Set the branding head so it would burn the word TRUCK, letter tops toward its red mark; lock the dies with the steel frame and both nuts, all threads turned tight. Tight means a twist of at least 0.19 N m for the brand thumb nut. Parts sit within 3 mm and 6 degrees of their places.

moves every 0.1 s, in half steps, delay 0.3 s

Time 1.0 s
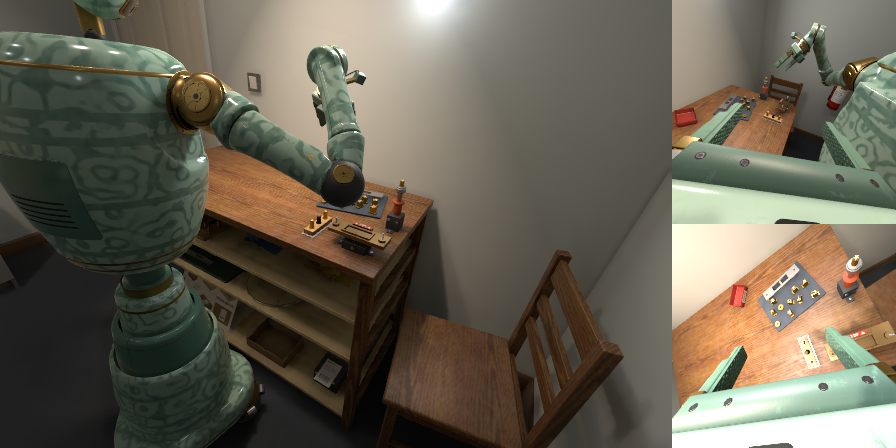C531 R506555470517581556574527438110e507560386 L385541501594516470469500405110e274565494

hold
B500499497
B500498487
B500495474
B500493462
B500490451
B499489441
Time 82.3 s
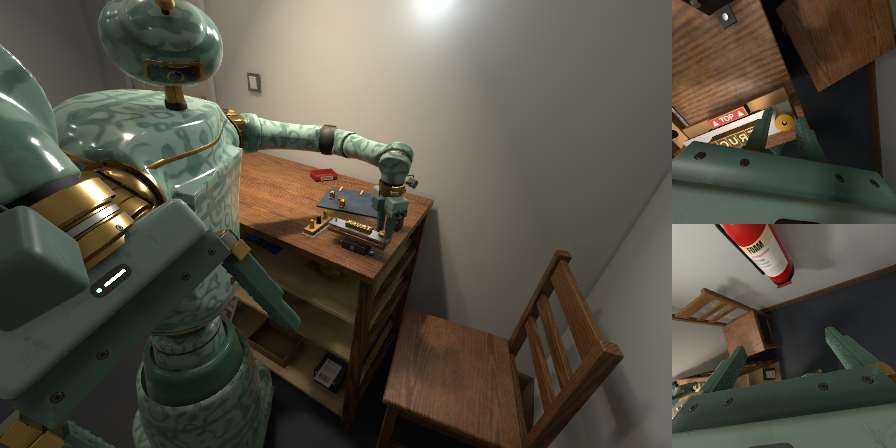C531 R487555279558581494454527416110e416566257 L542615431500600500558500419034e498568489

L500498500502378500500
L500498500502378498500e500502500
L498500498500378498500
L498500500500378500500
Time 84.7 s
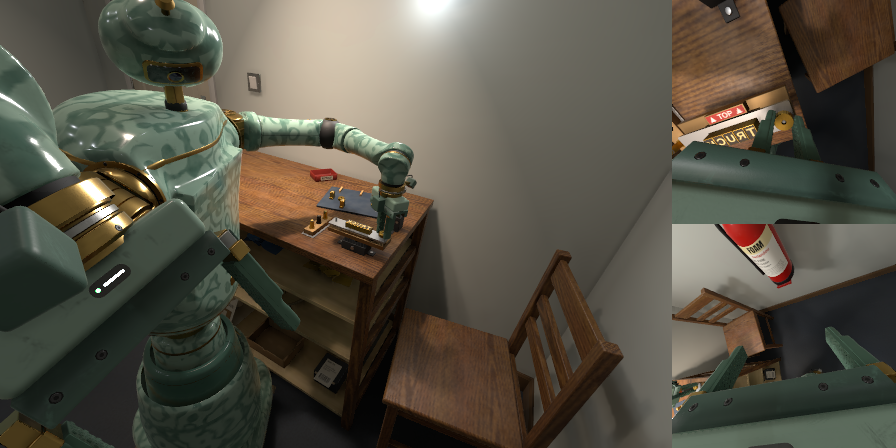C531 R487555279558581494454527416110e416566256 L541615431500600499523499403025e499559490

L501498504500618500500
L501498504500618500500
L501496504500618500500
L501496504500620500500
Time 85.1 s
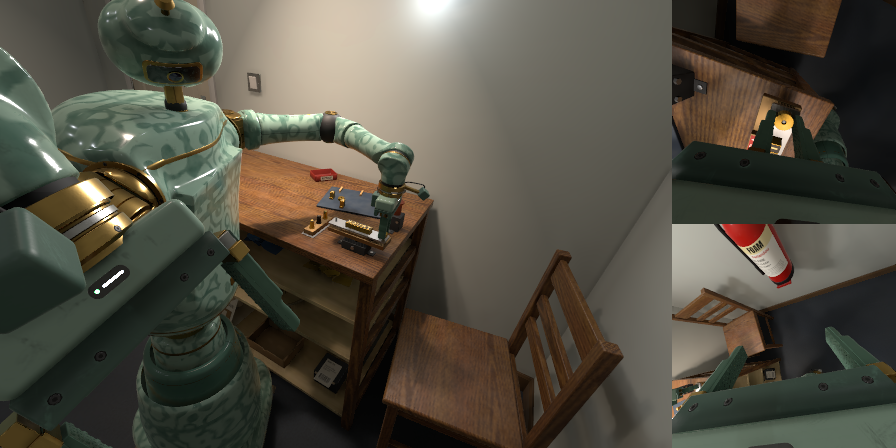C531 R487555279558581494454527416110e416566256 L541615431500600500440500420025e499554489

L501496504500618500500
L501496506502618500500
L501496506502616500500
L503496505500618500500
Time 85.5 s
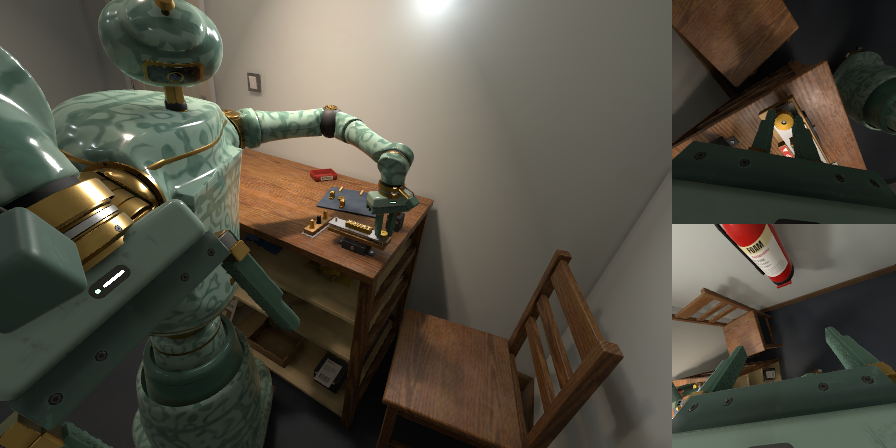C531 R487555279558581494454527416110e416566256 L541616431500600499400500494025e499550489

L503496505500618500500
L503496505502618498500
L503496505502612498500
L503496504502582498500
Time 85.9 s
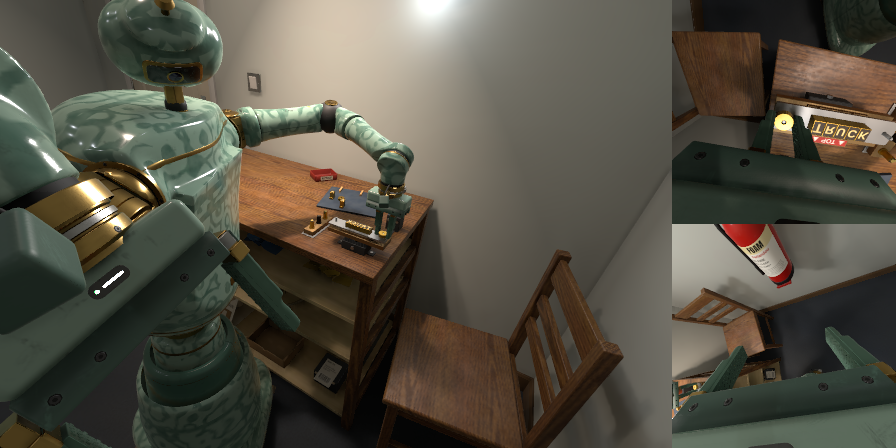C531 R487555278558581494454527416110e416566256 L541616431500600499431501572025e499547488

L503496504502536500510
L503496504502468500508
L500498502500410498500e499516506
L498500500500380498500
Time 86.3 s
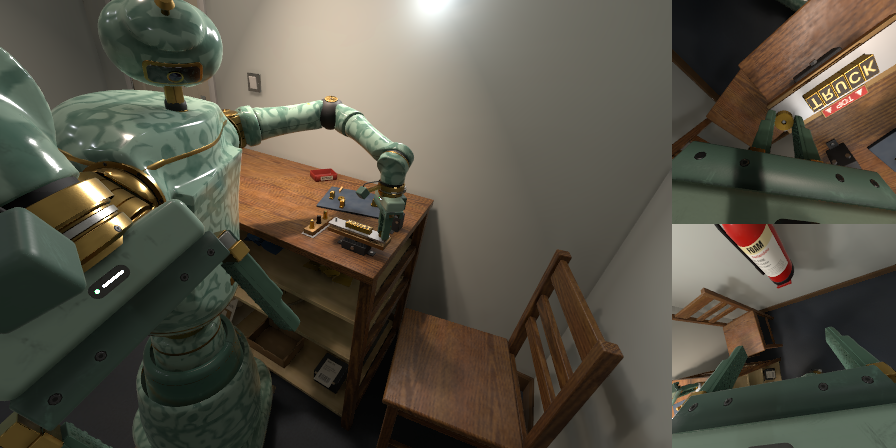C531 R487555279558581494454527416110e416566257 L541616431500600499491501600025e499545488

L498500500500378500500
L500500500500378500500
L500500500500378500500
L498500500500378500500
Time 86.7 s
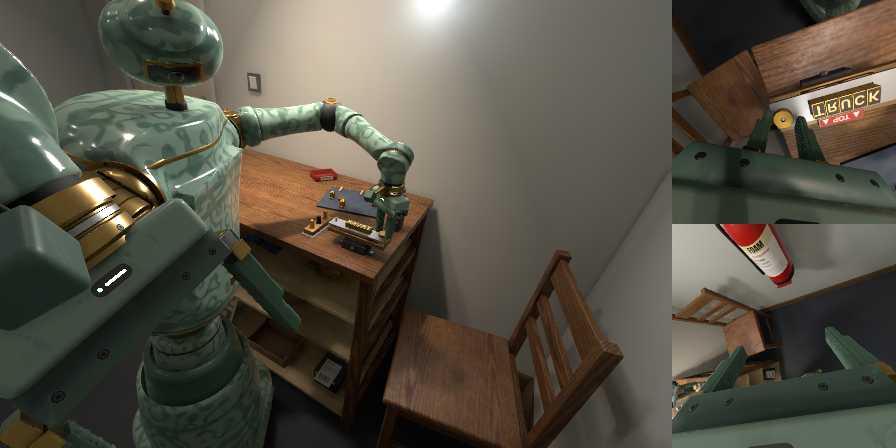C531 R487555279558581494454527416110e416566257 L541615431501600500434501575033e499548489

L498498500502378498500
L500498500502380498500
L498500500500378500500
L500500500500378500500
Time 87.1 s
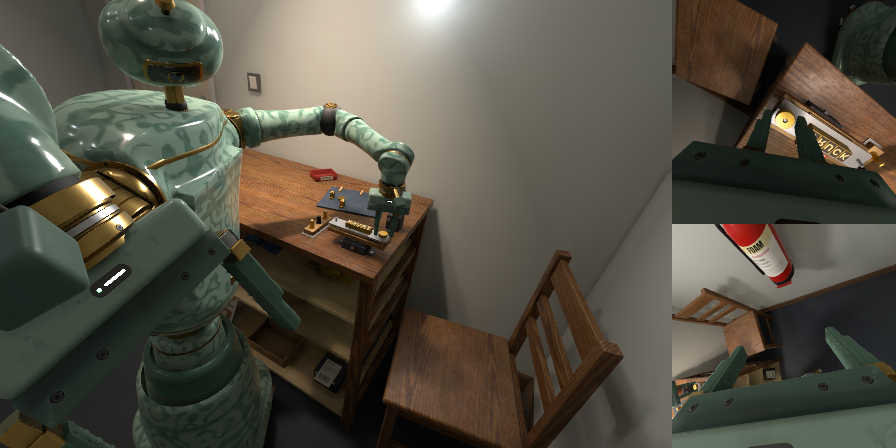C531 R487555279558581494454527416110e416566257 L542615431500600500400500494033e499551489

L498500500500378500500
L498498500500378498500
L498500500500376498500e498528502
L500500500500378500500
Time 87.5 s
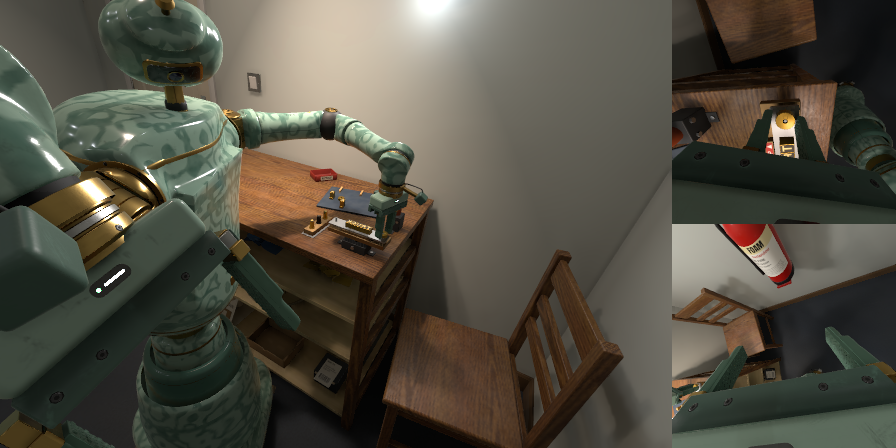C531 R487555279558581494454527416110e416566257 L542615431500600500442500419033e499555489

L500500500500378500500
L500500500502378500500
L498500500502376500500
L498498498500378500500
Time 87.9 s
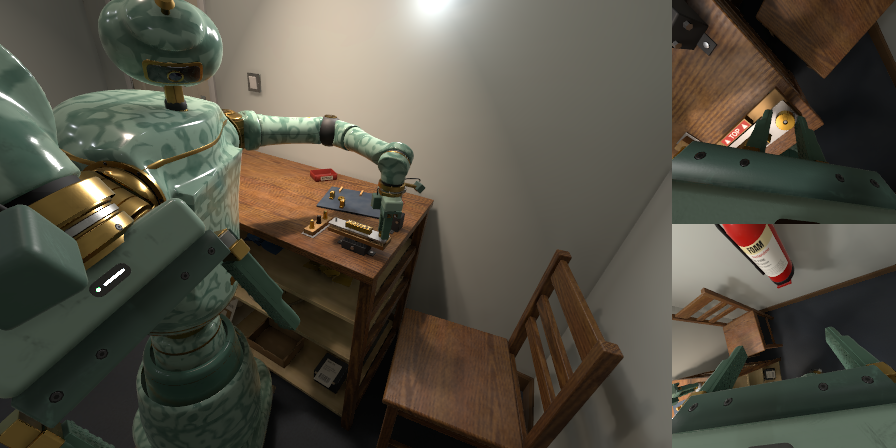C531 R487555279558581494454527416110e416566257 L542615431500600500527500404033e499560490

L498500500500378500500
L500500500502378500500
L500500500502378500500e498532492
L500500500500378498500
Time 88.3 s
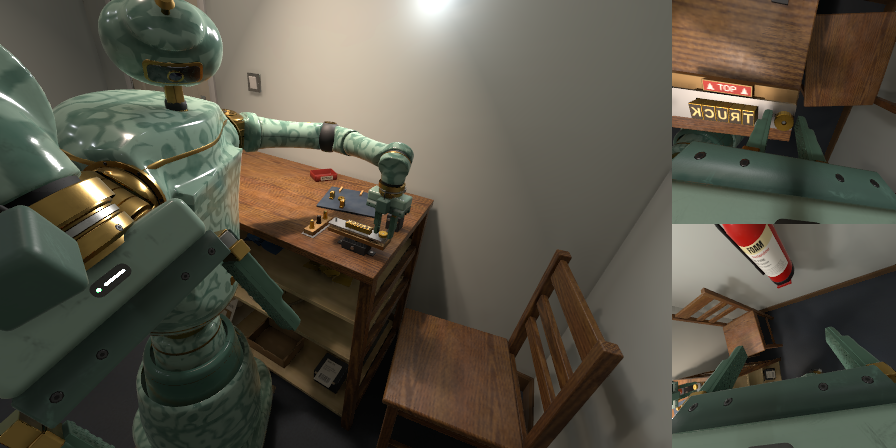C531 R487555279558581494454527416110e416566257 L541615431500600499592500461033e498565490

L498500500500378498500
L498498498500378500500
L498500498500386500500
L500500500500428500500
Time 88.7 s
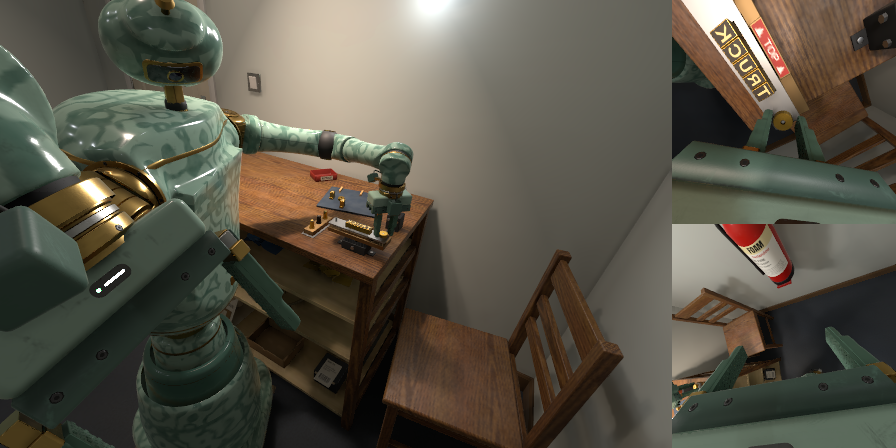C531 R487555279558581494454527416110e416566257 L542615431501600499588500548033e498572488

L500500500500472500500
hold
hold
L498498500500550500467
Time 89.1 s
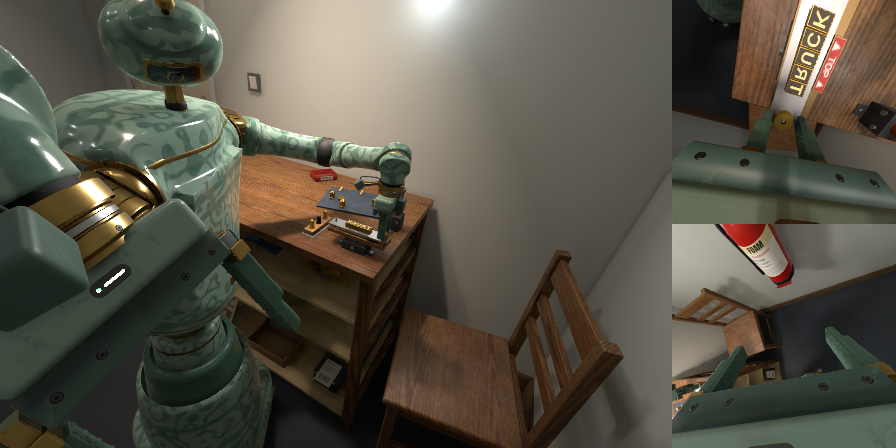C531 R487555279558581494454527416110e416566257 L542615431501600499540500591033e497576487

L498498502500598500500
L500498502500618500500
L500498502500622500500
L500498502500622500500
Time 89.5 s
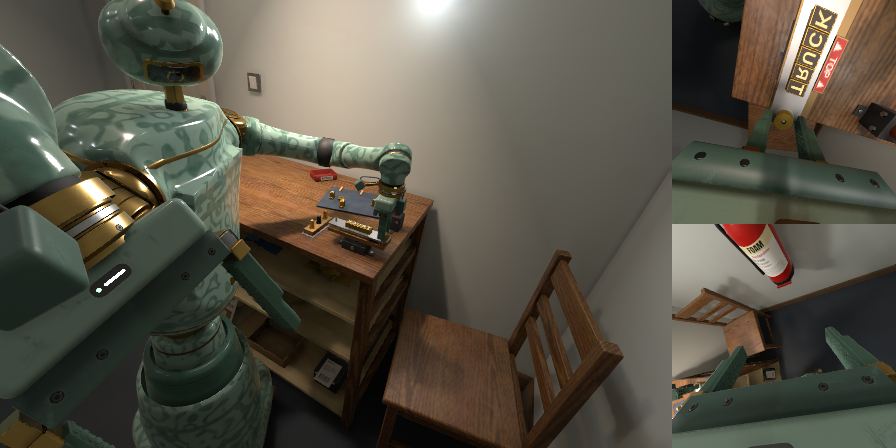C531 R487555279558581494454527416110e416566257 L541615431500600499560500580025e498573488

L500498502500624500500
L500498502500622500500
L500498502502620500500
L501498504502618500500
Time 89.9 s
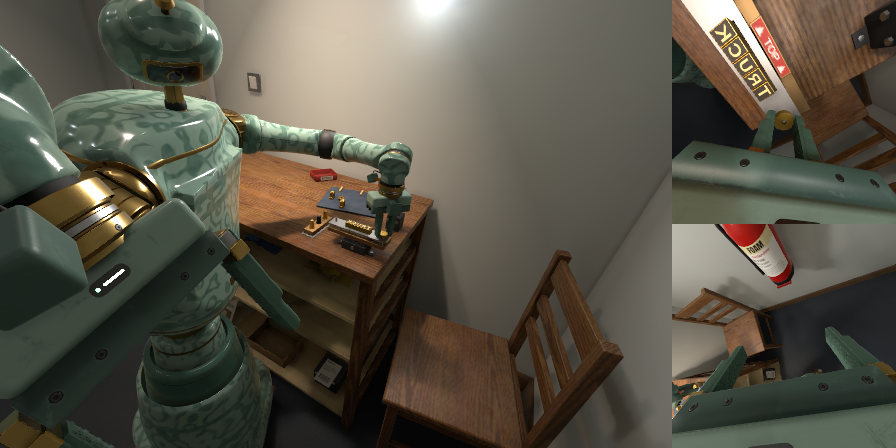C531 R487555279558581494454527416110e416566257 L541615431500600499600500504025e498567489

L501498504500622500500
L501498504500620500500
L501498504500620500500
L501498504500620500500
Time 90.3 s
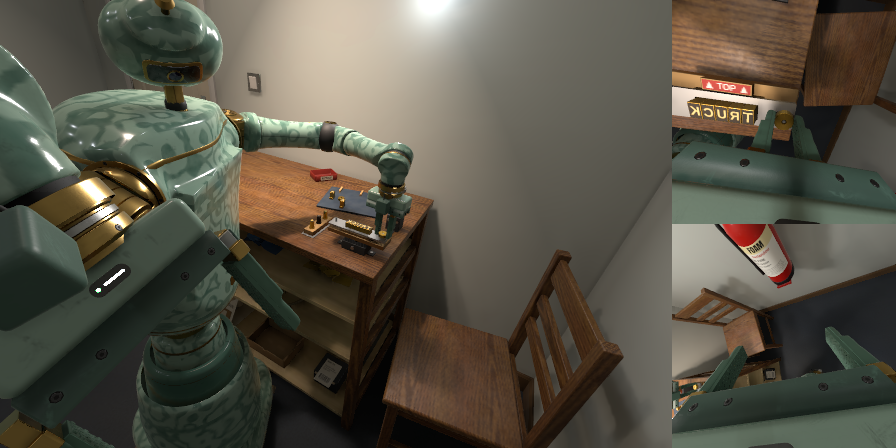C531 R487555279558581494454527416110e416566257 L541616431500600499566500425025e499561490

L501498504502620500500e500484500
L501498504500620500500
L501498504500622500500
L501498504500622500500
